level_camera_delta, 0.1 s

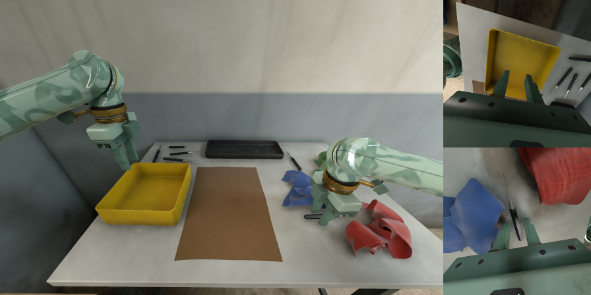R 282 390 261, 0 100 0, 3 0 -100, 29. L -253 244 326, -1 100 0, 0 0 100, 33. Base. Head 0 32. Camera 1244, 0 52 85, 100 0 0

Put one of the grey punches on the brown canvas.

R500502500 L500500500 B500500500 E499500
